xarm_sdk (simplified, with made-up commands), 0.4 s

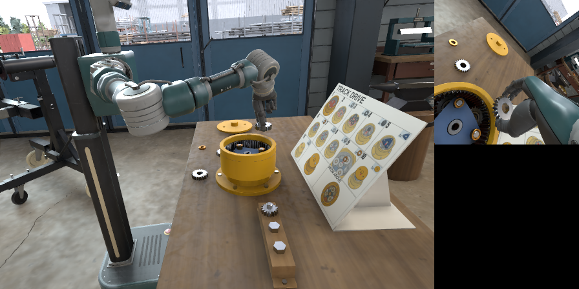R 543 -274 165, 14 -3 -99, 22 98 0, 46, tips 15 17 124, 24 77 125, 6 78 126, -10 42 56, -22 42 51. Base. Camera 305 -1056 453, 10 91 -40, 99 -13 -6
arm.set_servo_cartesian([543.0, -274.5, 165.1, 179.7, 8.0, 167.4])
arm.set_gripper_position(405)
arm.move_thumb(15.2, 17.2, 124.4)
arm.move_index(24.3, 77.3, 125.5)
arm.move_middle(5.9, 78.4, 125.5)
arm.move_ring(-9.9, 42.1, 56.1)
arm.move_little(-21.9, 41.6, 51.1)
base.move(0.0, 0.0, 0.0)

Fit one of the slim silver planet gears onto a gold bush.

arm.set_servo_cartesian([518.3, -326.1, 133.0, 179.3, 7.9, 176.7])
arm.set_gripper_position(263)
arm.move_thumb(19.3, 61.8, 107.3)
arm.move_index(21.3, 56.1, 120.3)
arm.move_middle(5.4, 54.4, 117.5)
arm.move_ring(-10.8, 42.7, 55.6)
arm.move_little(-21.5, 41.4, 51.4)
base.move(0.0, 0.2, 0.0)
